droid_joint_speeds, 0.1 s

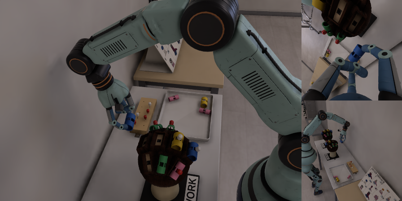R joints 6 31 84 -8 82 -8, 457 -88 267, -38 -11 -92, 92 6 -39, 51, tips 0 28 102, 32 18 147, -31 18 147. Torso joints 307. Base. Camera 223 491 867, 21 -73 -65, -97 -23 -5

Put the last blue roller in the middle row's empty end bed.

[-0.27, 0.09, -0.12, 0.08, 0.36, 0.28, 0.75, 0.000, 0.000, 0.000, 0.000, 0.000, 0.000, 0.000, 0.000, 0.000, 0.000, 0.000, 0.000, 0.00]
